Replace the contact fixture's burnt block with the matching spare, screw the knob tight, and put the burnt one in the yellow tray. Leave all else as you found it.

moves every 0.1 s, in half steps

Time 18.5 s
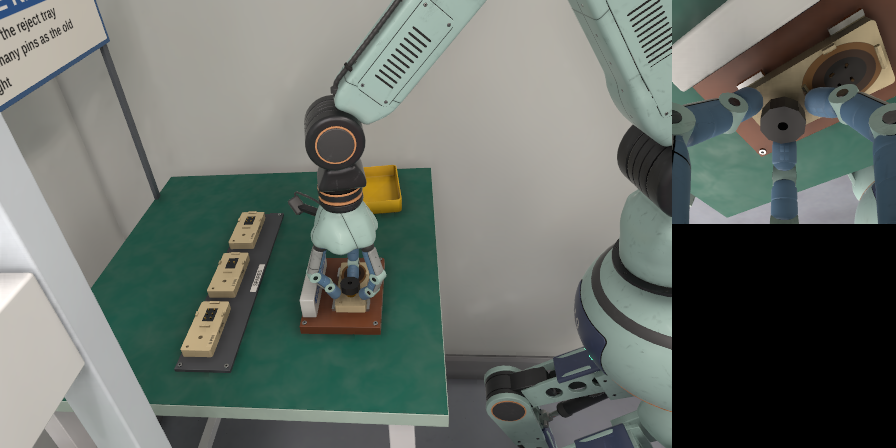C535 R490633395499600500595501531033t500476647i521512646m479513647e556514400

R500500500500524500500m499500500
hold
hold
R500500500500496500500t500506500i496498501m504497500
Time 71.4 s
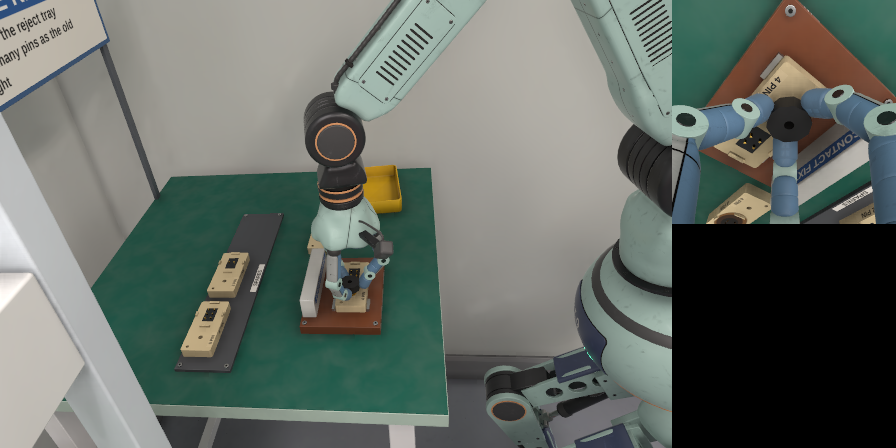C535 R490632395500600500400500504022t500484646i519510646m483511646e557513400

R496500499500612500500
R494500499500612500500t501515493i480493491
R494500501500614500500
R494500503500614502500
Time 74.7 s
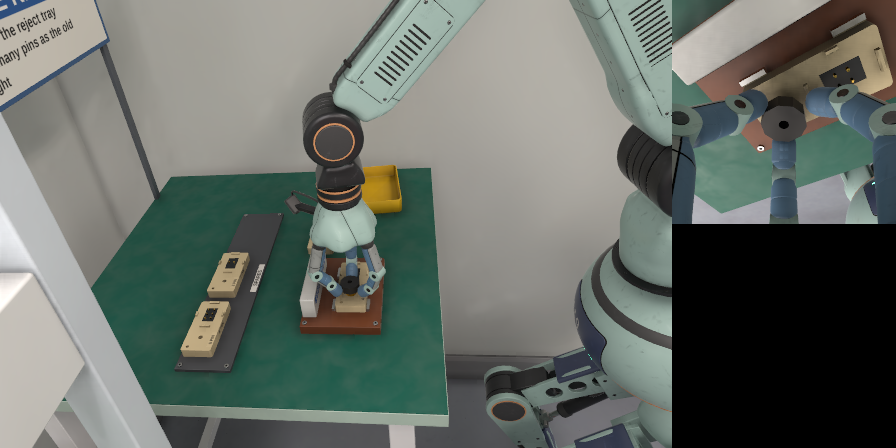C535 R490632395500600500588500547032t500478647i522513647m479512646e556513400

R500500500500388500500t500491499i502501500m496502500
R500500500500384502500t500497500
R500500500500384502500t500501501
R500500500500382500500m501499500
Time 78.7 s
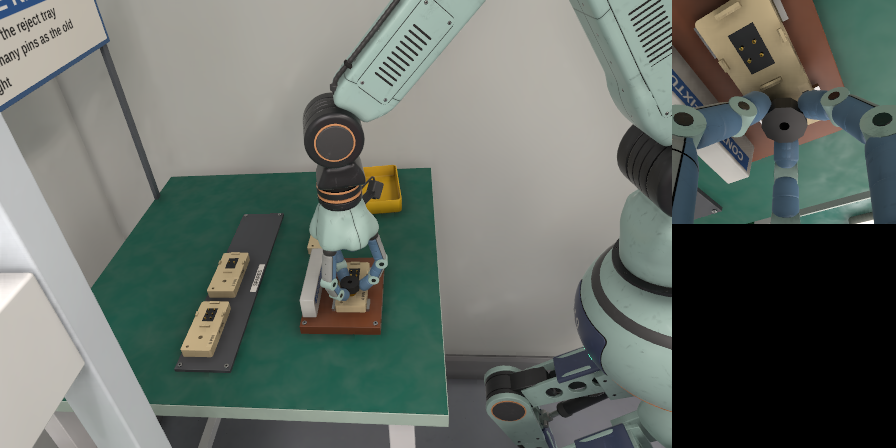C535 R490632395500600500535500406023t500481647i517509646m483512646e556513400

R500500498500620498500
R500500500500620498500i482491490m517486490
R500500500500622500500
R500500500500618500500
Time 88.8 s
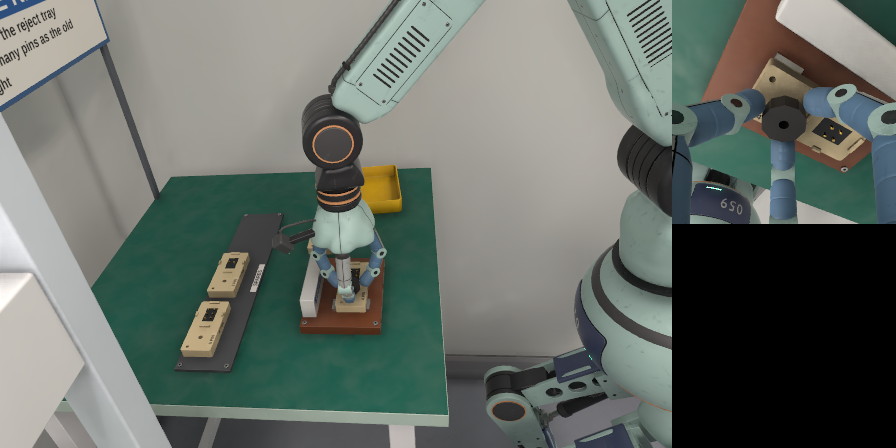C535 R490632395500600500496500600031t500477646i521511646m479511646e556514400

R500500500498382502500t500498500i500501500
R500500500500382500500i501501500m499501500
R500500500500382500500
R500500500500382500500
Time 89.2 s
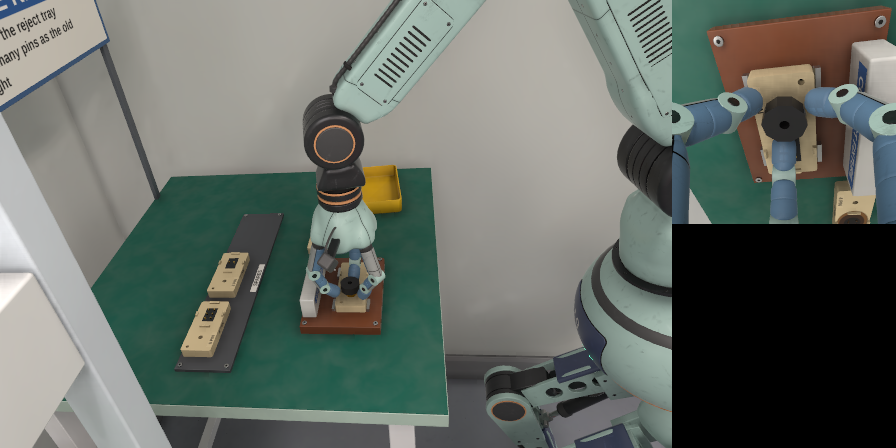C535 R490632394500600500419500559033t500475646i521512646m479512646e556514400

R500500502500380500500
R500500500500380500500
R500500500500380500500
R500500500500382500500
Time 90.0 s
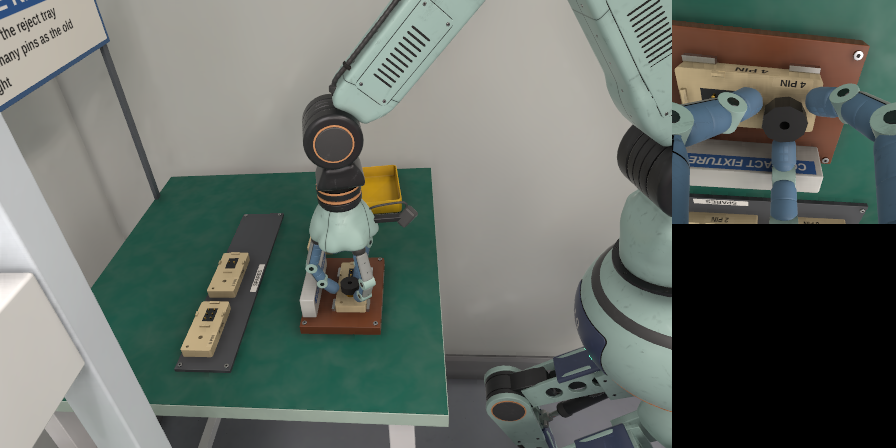C535 R490632395500600500460500408034t500475646i522512646m478512646e556514400

R500500500500382500500
R500500500500382500500
R500500500500380500500
R500500500500380500500
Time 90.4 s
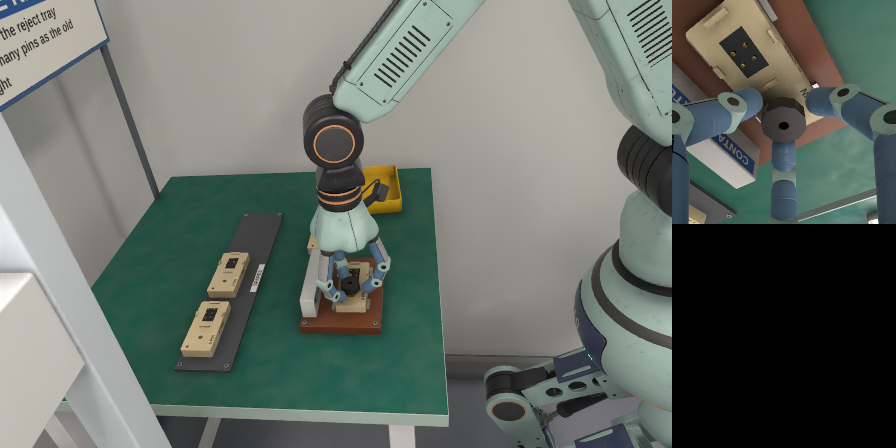C535 R490632395500600500547500412034t500475646i522512646m478512646e556514400

R500500500500382502500
R500500500500382502500
R500500500500388500500
R500500500500430500500
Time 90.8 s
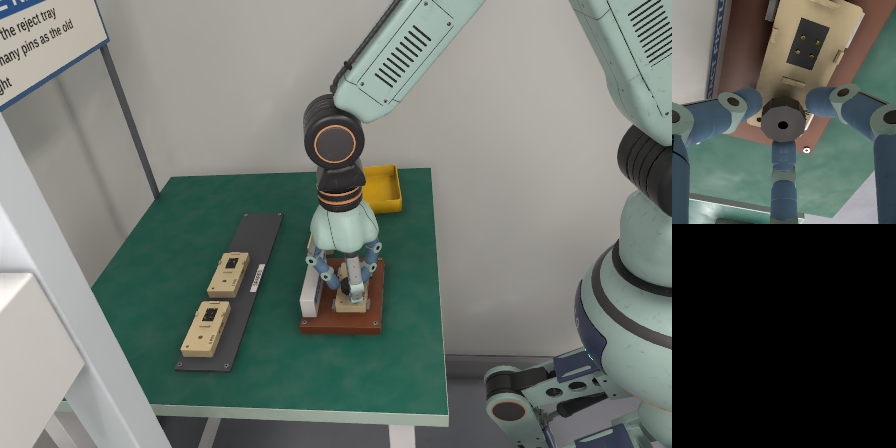C535 R490632395500600500598500478034t500475646i522512646m478512646e556514400

hold
hold
R500500500500500500500
hold
Rt500504500i497498500m504498500
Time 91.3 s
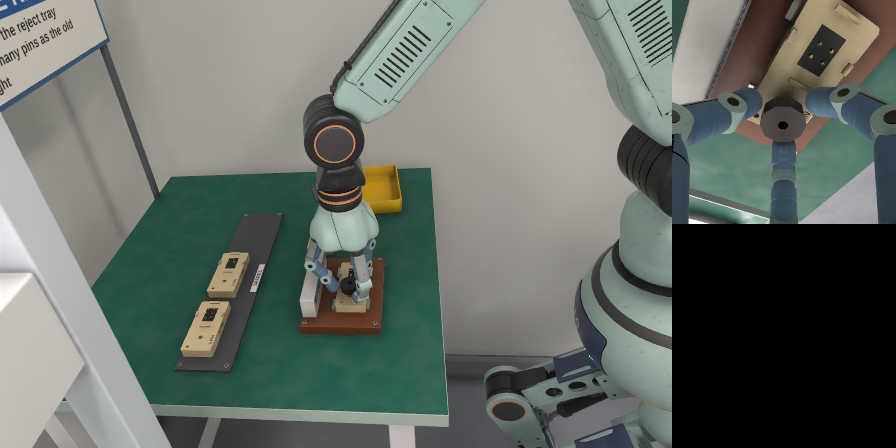C535 R490632395500600500599500490034t500475646i522512646m478512646e556514400

R500500500500502500500
R500500500500504500500t500504500i497498500
R500500500500508500500i496498500m504498500
R500500500500520500500t500499500m499500500
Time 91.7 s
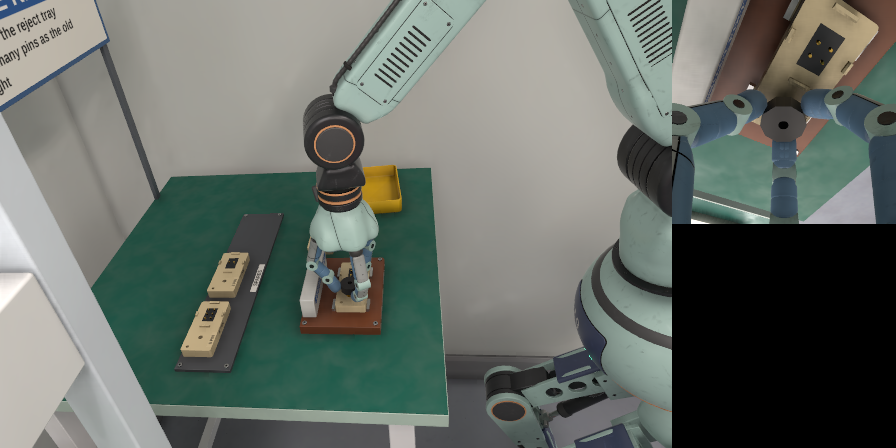C535 R490632395500600500599500488027t500478647i519511646m481511647e556514400

R500500500500558500500t500501500i500501500m500499500
R500500500500598500500t500506498i493497497m507495497
R500500500500616500500t500512495i487493493m514492493
R500500500500620498500t500516493i481489489m520489489
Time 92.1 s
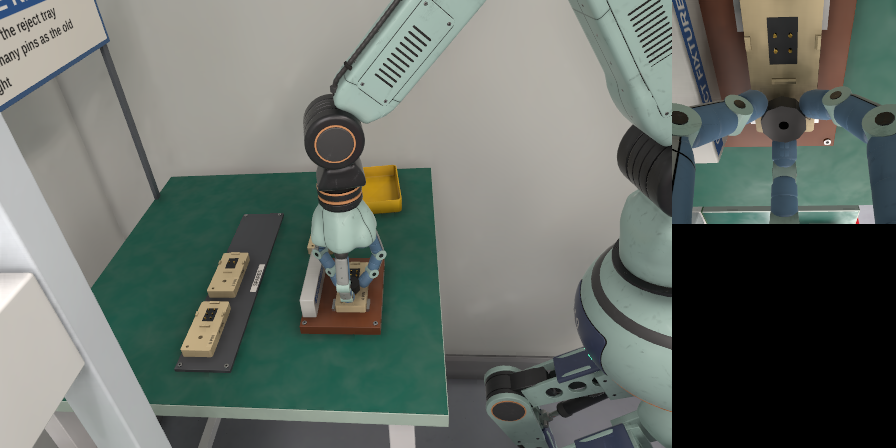C535 R490632395499600500572500431025t500479646i518510646m483511646e556514400

R500500500500618498500i482490490m518489490
R500498500500622500500m517488490
R500498500500622500500m516487490
R500498500500620500500
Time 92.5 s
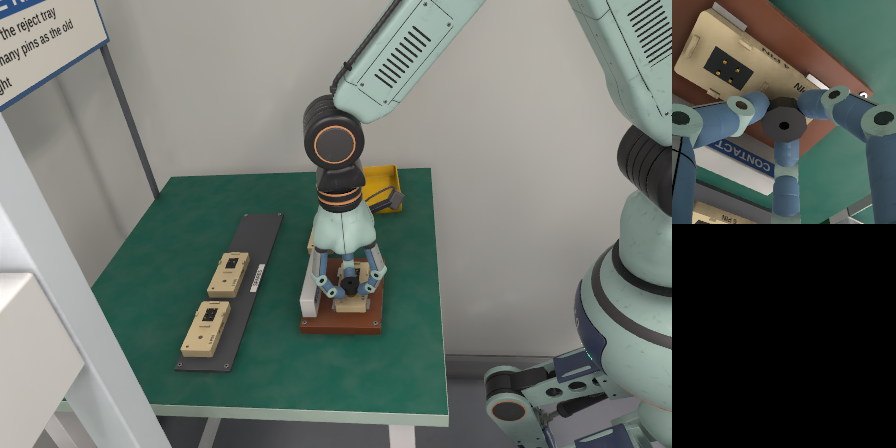C535 R490633395500600500503500400023t500480646i518509646m484512646e556514400

R500498500500620498500
R500498500500622498500
R500500500500620500500
R500498500500618500500
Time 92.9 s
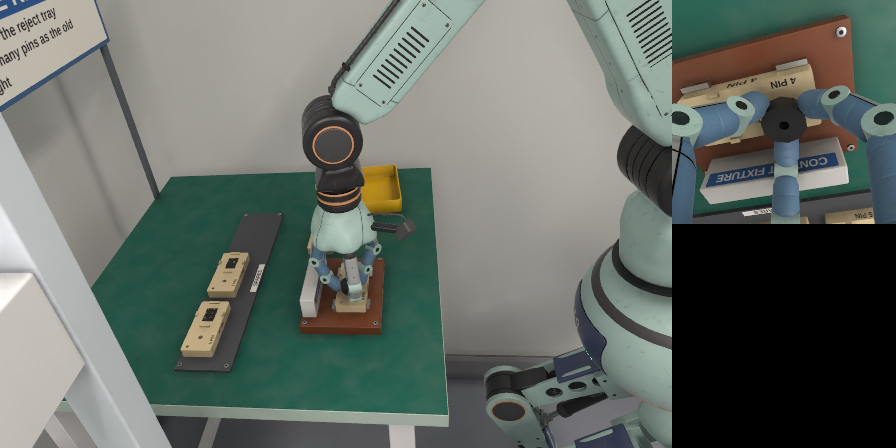C535 R490633395500600500423500436023t500480646i518509646m484511646e556514400

R500498500500618500500
R500500500500620500500i482492490m515486490
R500498500500620500500
R500498502500618500500
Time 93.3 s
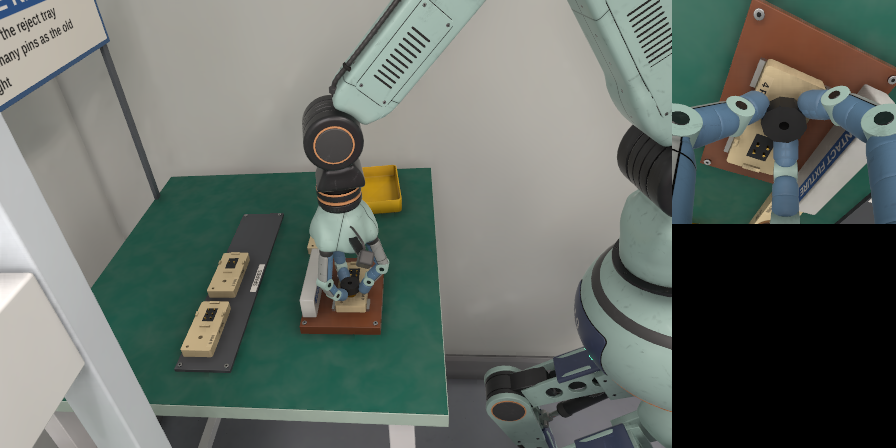C535 R490633394500600500405500531023t500480646i517509646m484511646e556514400

R500500502500618500500
R500498500500620500500
R500498500500622500500
R500498502500622500500
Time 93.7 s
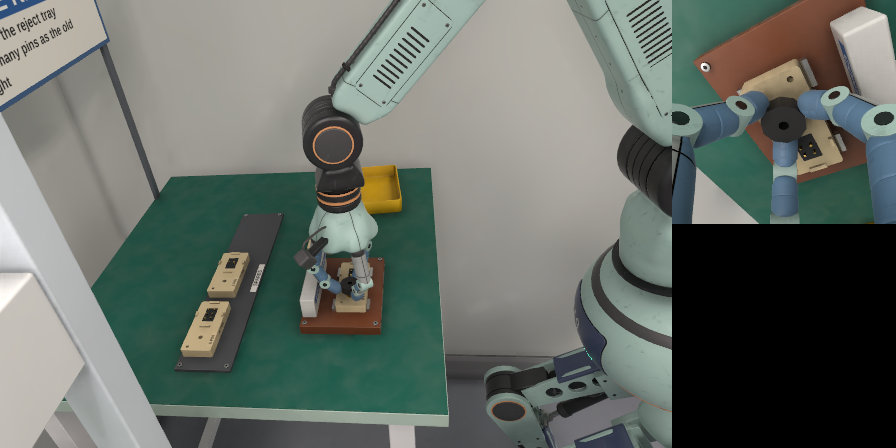C535 R489633395500600500464500593023t500480646i517509646m483511646e556514400

R502498502500620500500
R502498500500620500500
R502498500500620500500
R500498500500622500500
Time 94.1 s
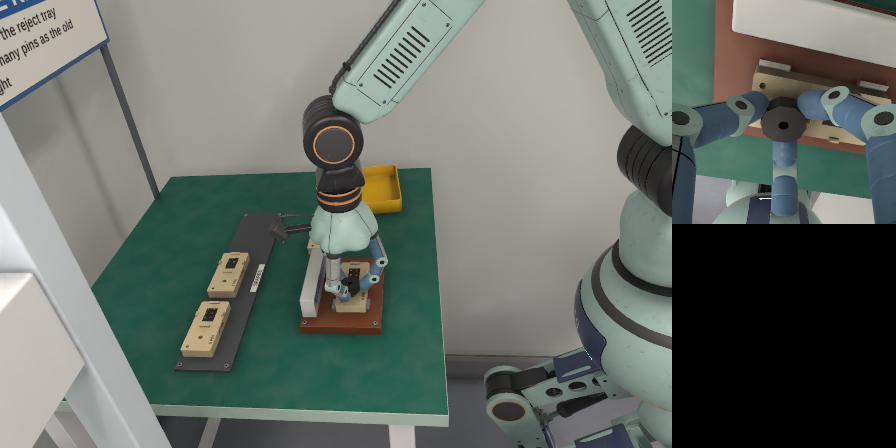C535 R489633395500600500550500586023t500480646i517509646m483511646e556514400

R500498500500620500500
R502498500500610500500
R502498500500570500500
R500498500500524500500i483493491m515486490
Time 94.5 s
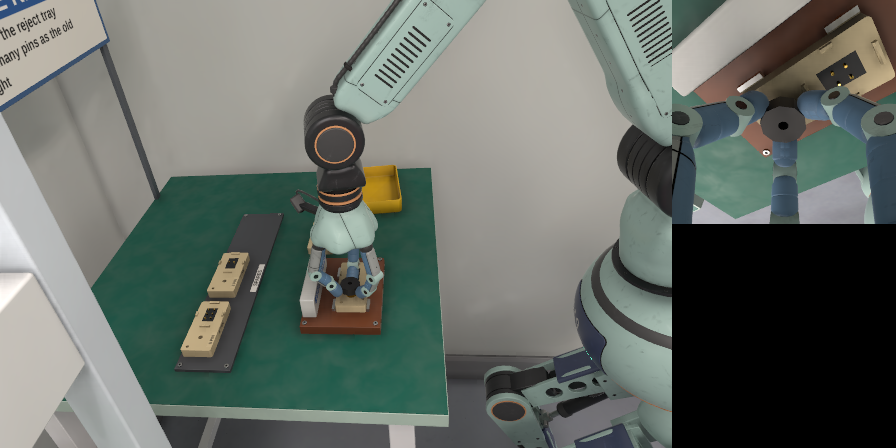C535 R490633395499600500596501529023t500480646i517509645m483510646e556514400

Rt500513494i485494493m512487492
Rt500510495i488496495m509489494
Ri489495495m510489494
hold
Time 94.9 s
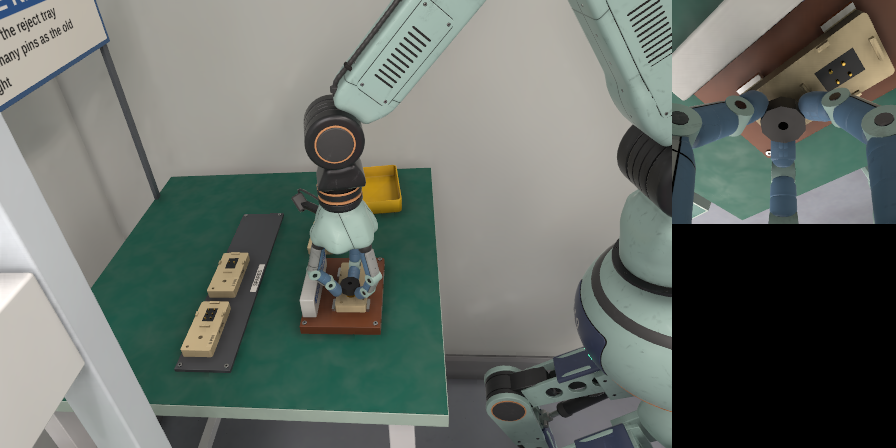C535 R490633395499600500596501528024t500480646i517510646m482509646e556514400

Rm511490494
hold
R502496498
hold
Rt500512494i488493494m512490493
R500498500t500514494i487492493m514490492
R500498500500496500500t500507497i493496497m507495496
R500496500500486500500t500499500i500501500m500499500
R500498500500460500500t500498500i502501500m498501500
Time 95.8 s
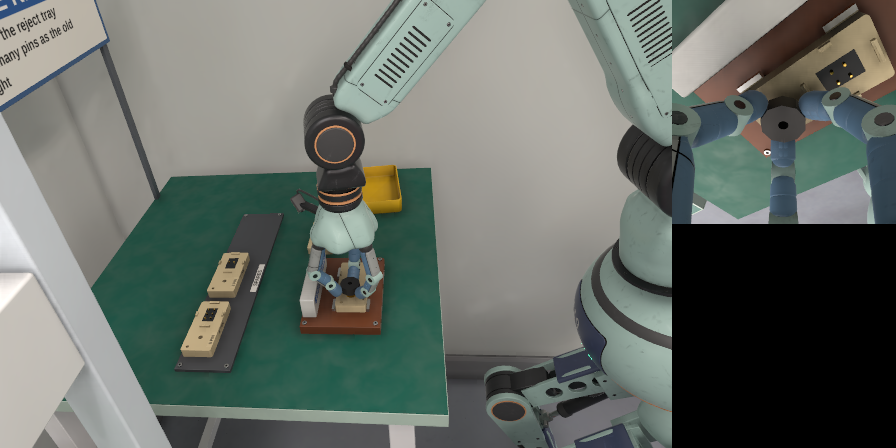C535 R490633395500600500595500532025t500479646i517510646m482509646e556514400

R500498498500424500500t500497500i503501500m498501500
R500498498500398500500
R500500500500390500500t500499500m499501500
R500500502500388500500
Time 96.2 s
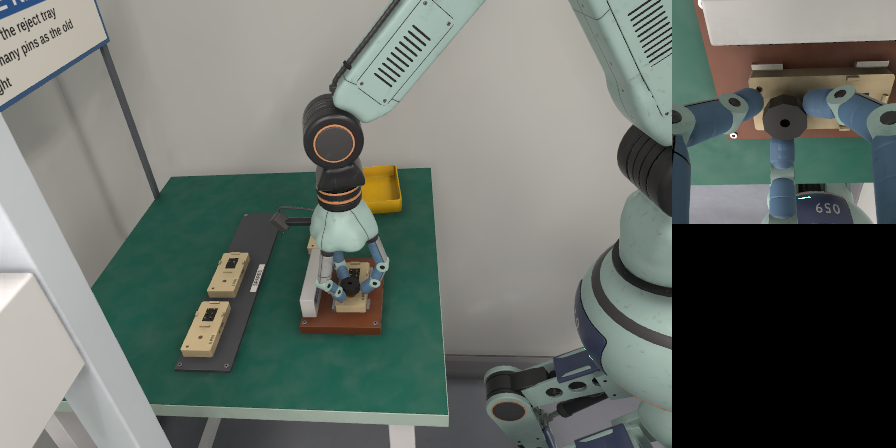C535 R490632394500600500561500579030t500476646i520512646m480510646e556514400

R500500500500390500500
R500500500500390500500m499501500
R500502500500388500500t500499500i501501500
R500502500500388500500m499502500
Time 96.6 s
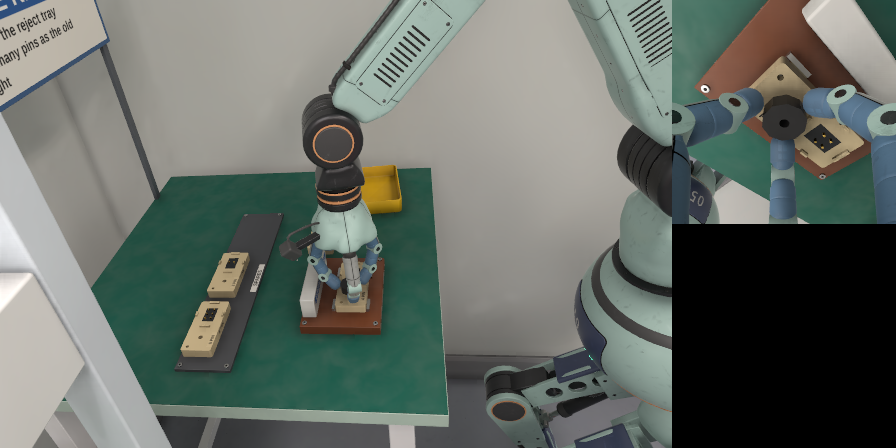C535 R490632395500600500473500596031t500476646i520512646m479511646e556514400

R500500500500388500500
R500500500498388500500
R500500500498390500500
R500500500500390500500
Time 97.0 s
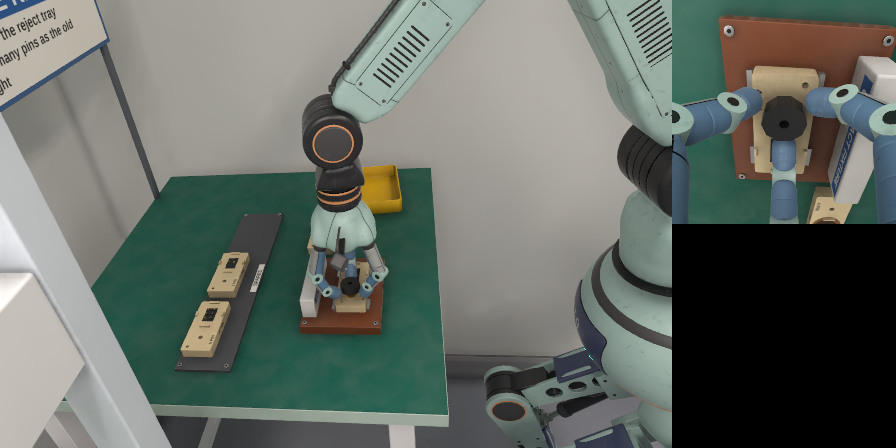C535 R490632395500600500411500545033t500475646i521512646m478513646e556514400

R500500500500388502500
R500500500500388502500
R500500500500390500500
R500500500500390500500
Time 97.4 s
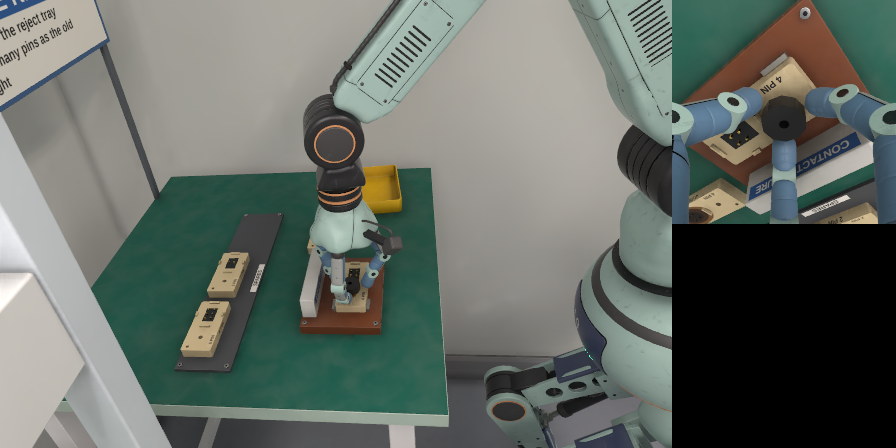C535 R490632394500600500407500464033t500475646i521512646m478513646e556514400

R500500500500390500500
R502500500500388500500
R500500500500388500500
R500500500500388500500
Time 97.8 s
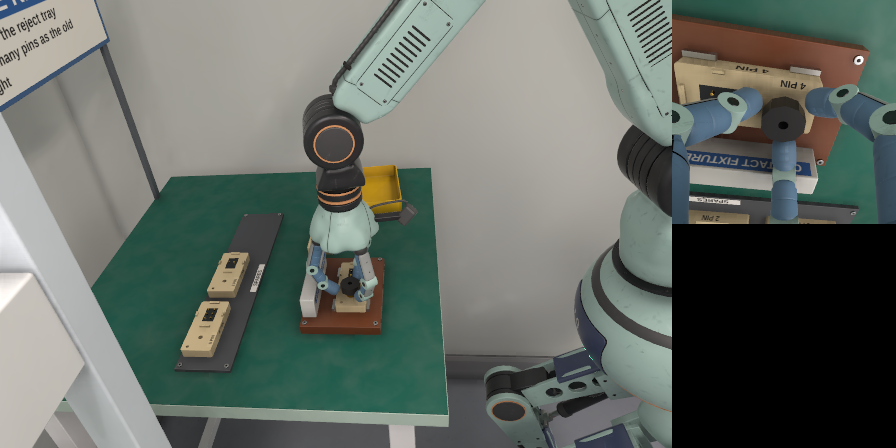C535 R490632394500600500464500407033t500475646i521512646m478513646e556514400

R500500500500388502500
R500500500500388502500
R500498500500388500500
R500500500500392500500
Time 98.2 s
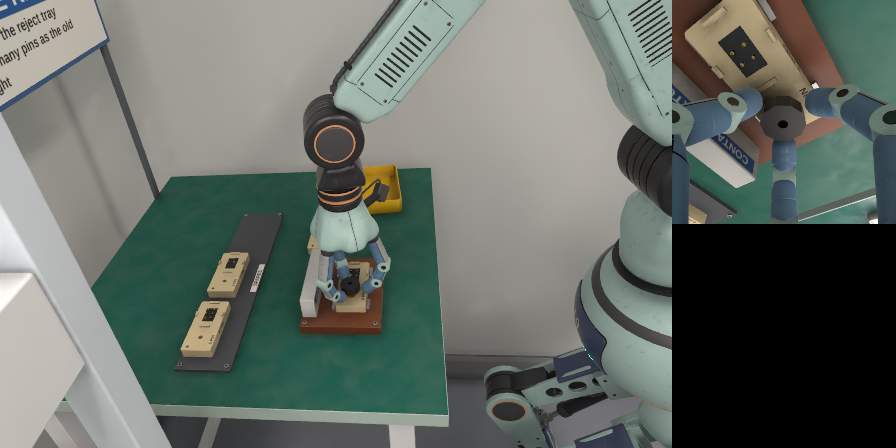C535 R490632394500600500545500411033t500475646i521512646m478513646e556514400

R500500500500390500500i501500500
R500500500500414502500
R500500500500456502500
hold
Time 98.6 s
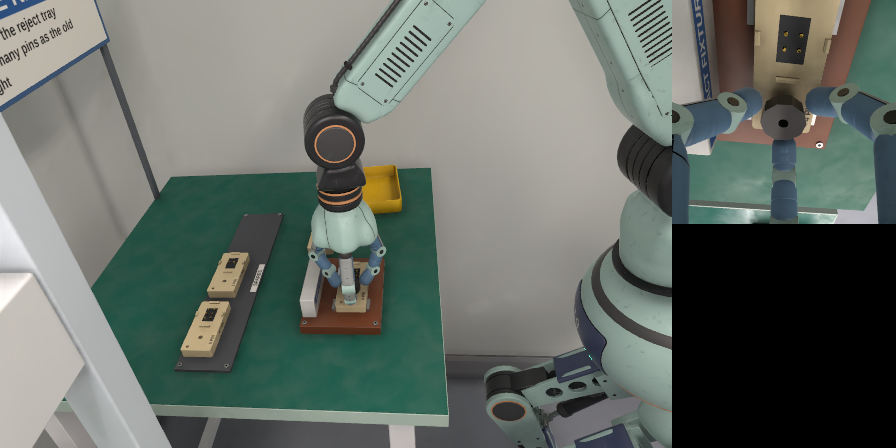C535 R490632394500600500588500452034t500475646i522512646m478513646e556513400

hold
hold
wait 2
R500502500
hold
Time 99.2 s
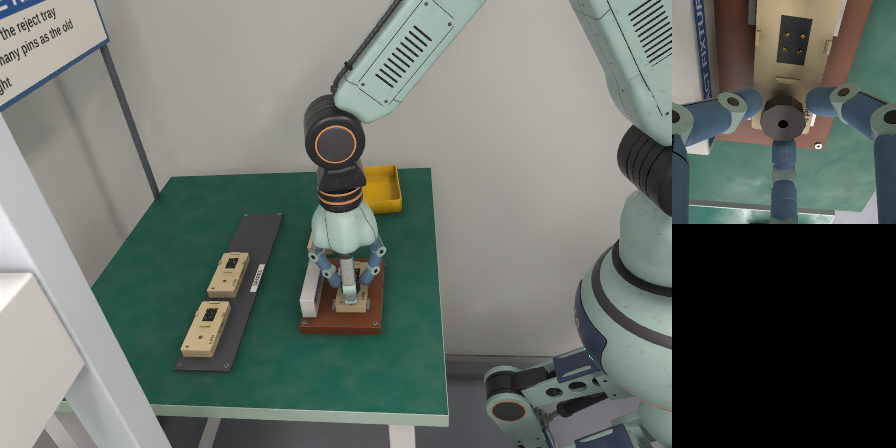C535 R490633394499600500588501452034t500475646i522512646m478513646e556513400

hold
hold
R500500500500502500500t500504500i496498500m504498500
R500500500500504500500
R500500500500508500500t500504500m504498500
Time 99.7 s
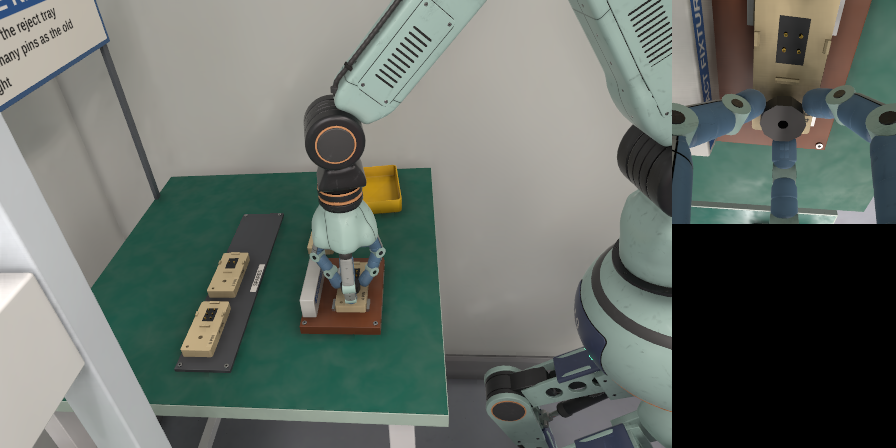C535 R490633394499600500587501450028t500478647i519511646m481511647e556514400

R500500500500518500500t500499500i496498500m504497500
R500500500500552498500t500499500i496498500m500499500
R500500500500586498500t500505498i495498498m505496497
R498500500500602500500t500515494i484492491m516490491
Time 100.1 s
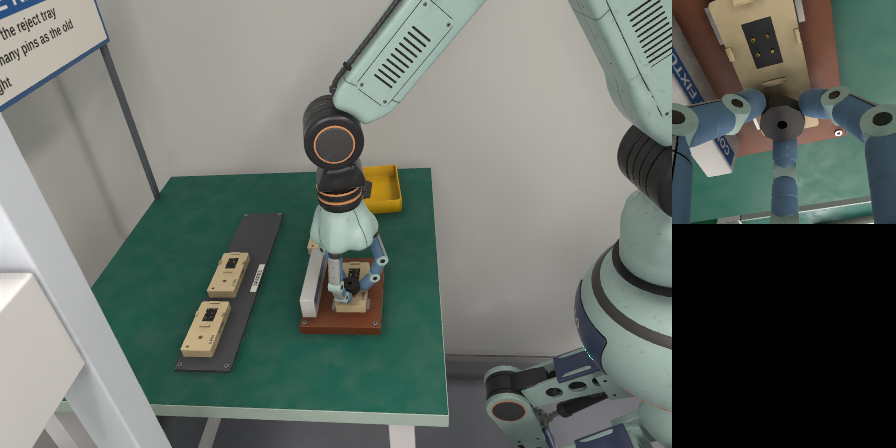C535 R490633394500600500555500417026t500479646i518509647m482511647e556514400

R498500500500606500500t500523489i474486482m527484482
R500500500500606500500t500523488i471484480m529482480
R500498500500606500500i471485480
R500498500500606500500i471486480
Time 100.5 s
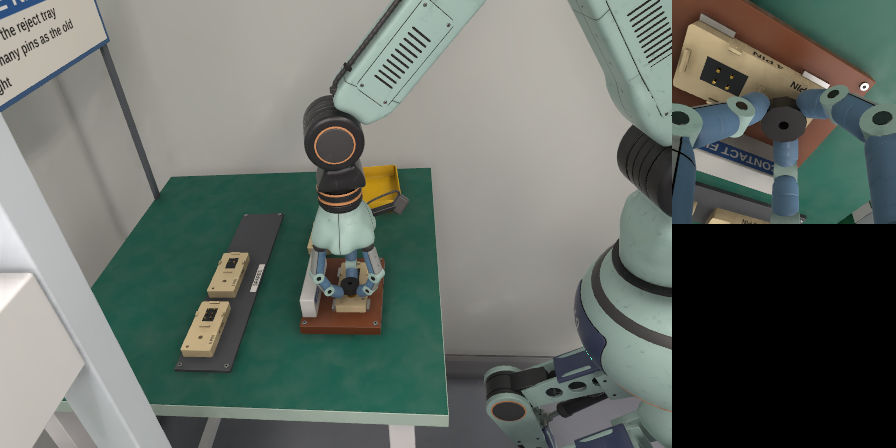C535 R490633395500600500479500402022t500481646i517508646m484511646e556514400

R500498500500606498500
R500498500500606498500
R500498500500606500500
R500498500500604500500
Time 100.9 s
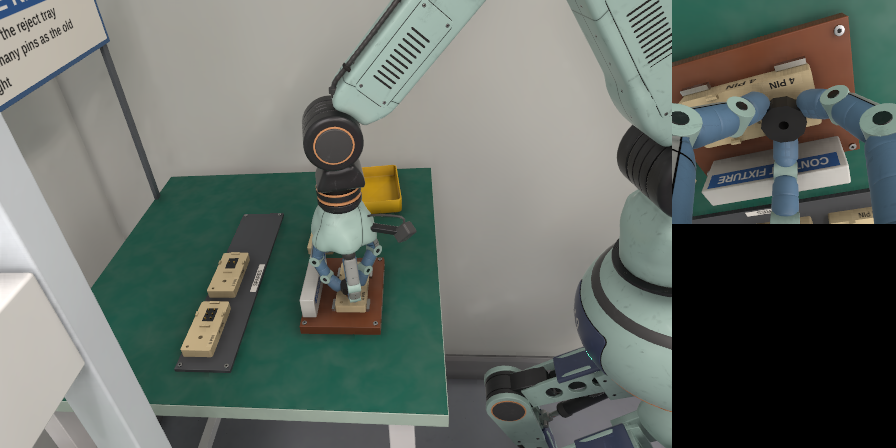C535 R490633395500600500416500446022t500481646i517508646m484511646e556514400

R500498500500606500500
R500498500500604500500
R502498500500606500500i470487480
R500498500500606500500
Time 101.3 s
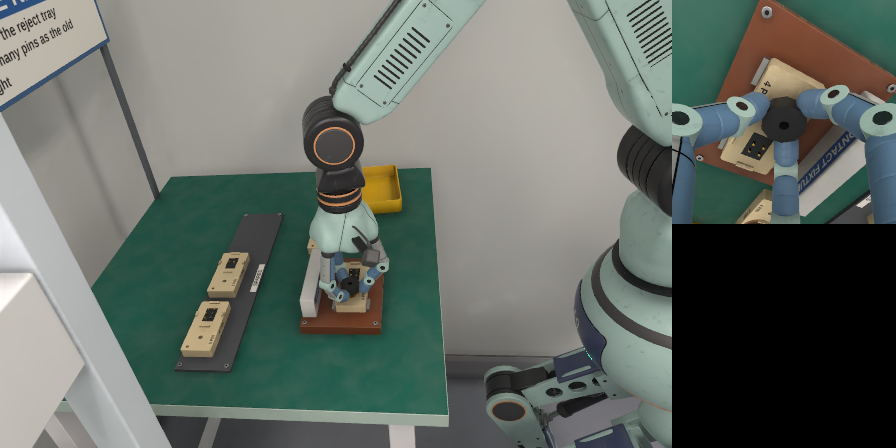C535 R490633395500600500402500522022t500481646i518508646m484511646e556514400

R500498500500604500500
R500498500500584500500
R500498500498564500500
R500498500498556500500
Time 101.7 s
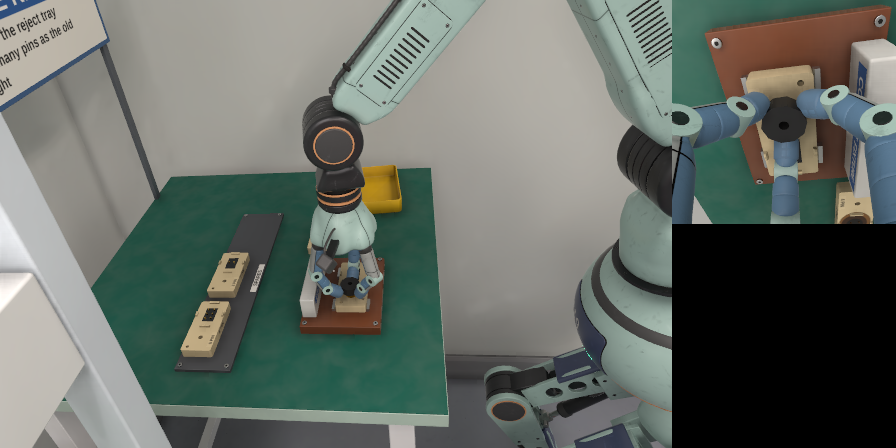C535 R490633395500600500431500572022t500481646i518508646m484511646e556514400

R500498500500556500500i470488480
R500498500500556500500
R500498500500554500500
R500498500500554500500
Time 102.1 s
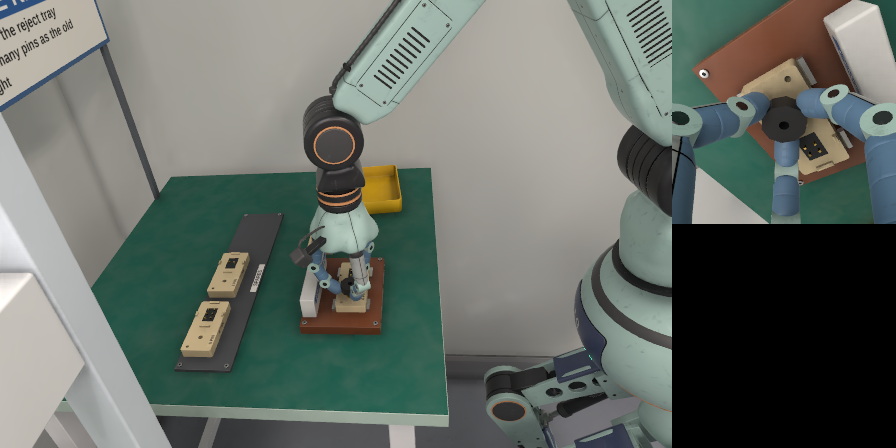C535 R490633395500600500466500594022t500481646i518508646m484512646e556514400

R500498500500552500500i469489480
R500498500500540500500
R500498500500526500500i468491481m526480481
R500498500500520500500
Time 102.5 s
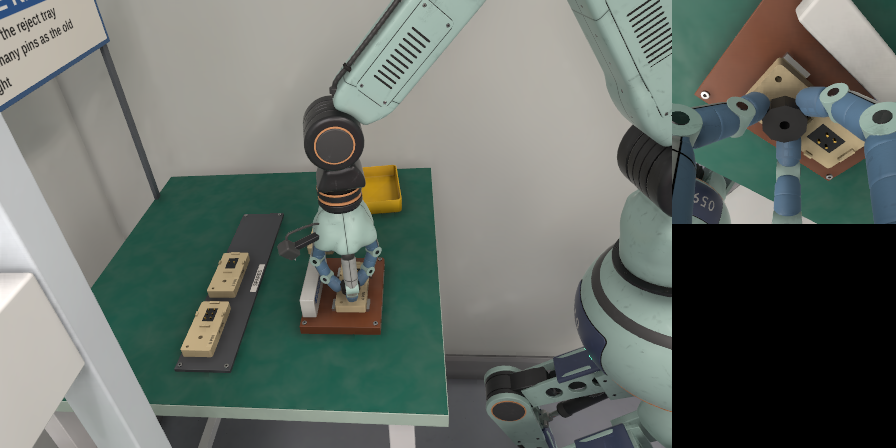C535 R490633394500600500492500600023t500481646i519507646m485513646e556514400

R500498500500520500500
R500498500500520500500i467493480
R500498500500518500500
R500498502500518500500m525479480
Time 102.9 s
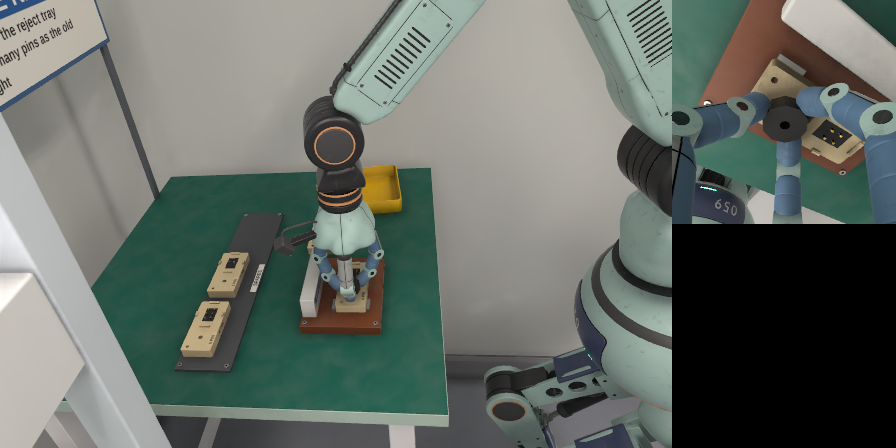C535 R490633394500600500505500600023t500481646i519507646m486513646e556514400

R500498502500520500500
R500500500500496500500t501522488i466494480m524478481
hold
hold
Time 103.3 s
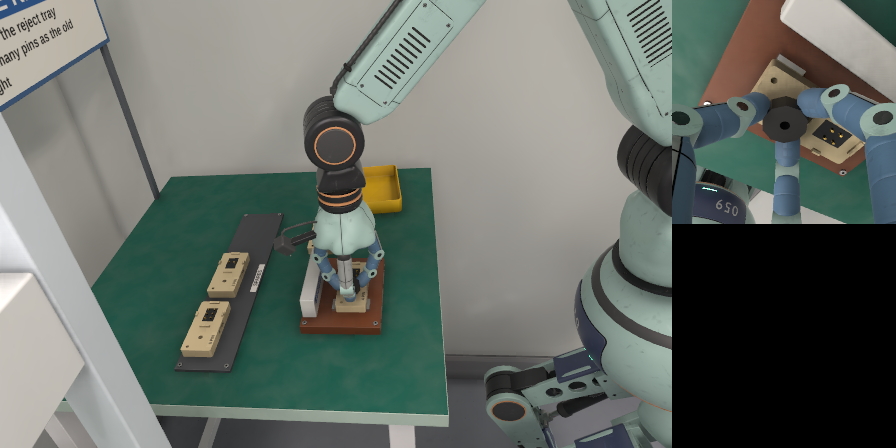C535 R490633394500600500504500600022t500481645i518508646m485512646e556514400

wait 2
Rt501514493i477493488m518486489
R500498500t500503499i494499498m504496498
R500496500t500498500i501501500m499501500
R500496500t500497500i502502500m497501500
R500492500t500494500i505504500m494503500
R500486500t500479500i516512500m481508500
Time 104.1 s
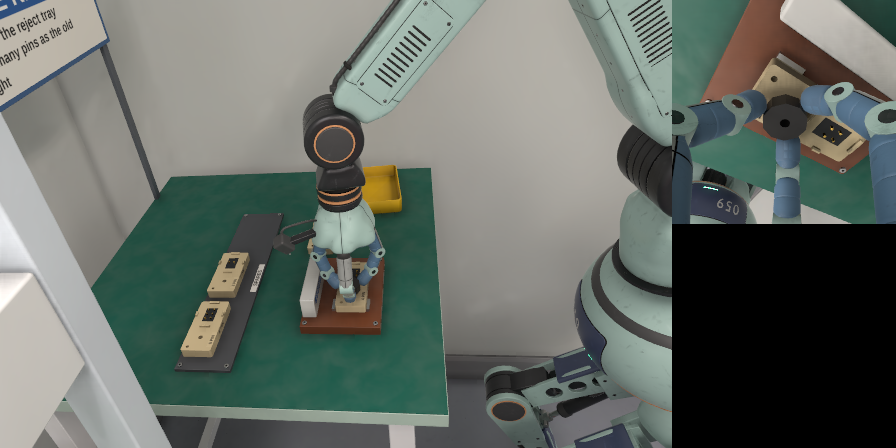C535 R490632394500600500505500600030t500477646i521510646m482514646e556513400

R500476500t500477501i520514500m479509500
R499468504500496502500t500483500i515510500
R496462523502482514500t500493500i507505500
R490460546505464528500m497501500
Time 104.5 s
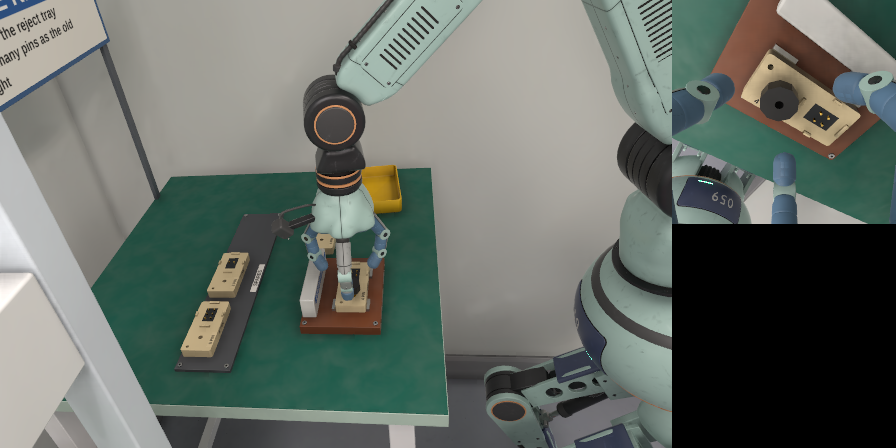C535 R489625396495600500499500600073t500456646i539522647m462522646e562511401

R485470567514448544500
R480484583522438555500
R477494591534426543500
R473498602546418520500
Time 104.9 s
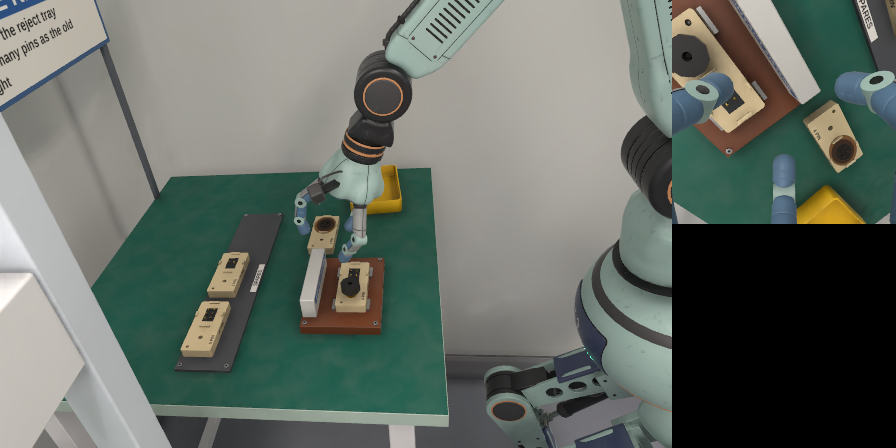C535 R484621413462592505457478588074t500455646i539523647m461523647e573506403

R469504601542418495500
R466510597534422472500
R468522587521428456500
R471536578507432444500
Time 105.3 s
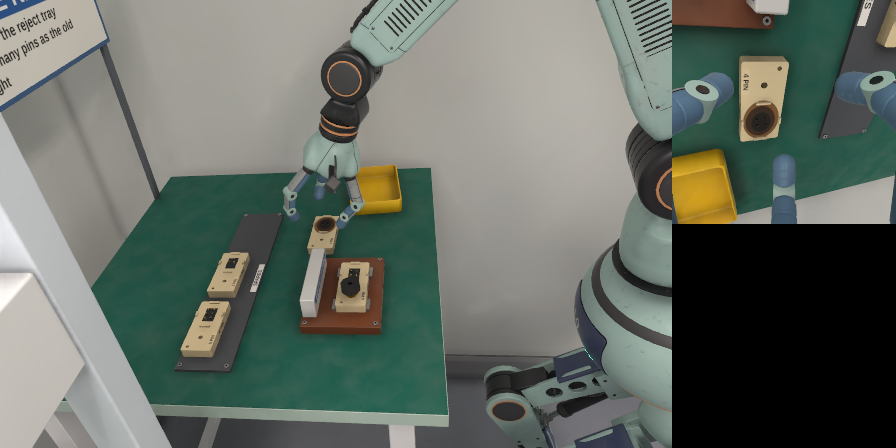C535 R478622432469595507418470548074t500455646i539523647m461523647e561511409

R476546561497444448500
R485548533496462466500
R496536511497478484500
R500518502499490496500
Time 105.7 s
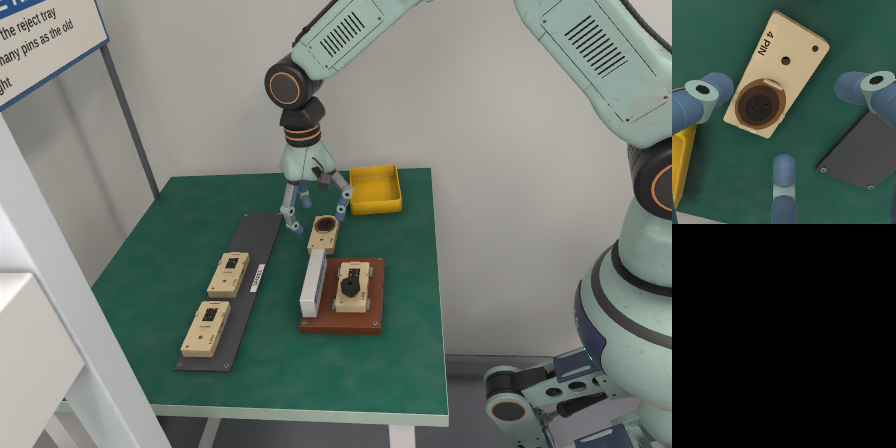C535 R475632443500600500401500513074t500455646i539523647m461523647e544524417

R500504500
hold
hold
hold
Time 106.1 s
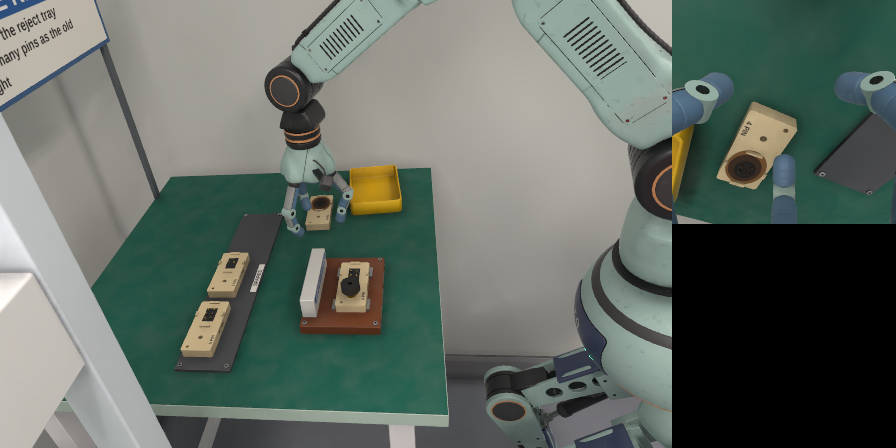C535 R475633443500600500401500512074t500455646i539523647m461523647e544524417

R496498525500498500500
R495498552500496500500
R494498558500496500500
R495498552500496500500
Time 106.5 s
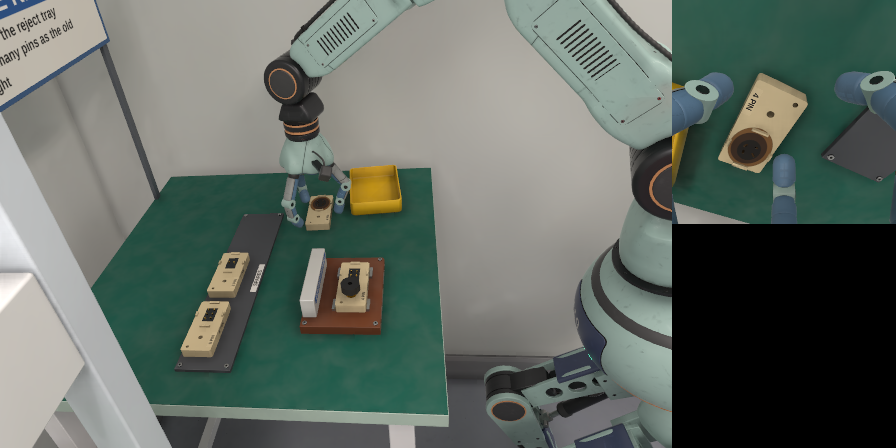C535 R474632451500600500400500509074t500455646i539523647m461523647e543526420

R497500531
hold
hold
hold
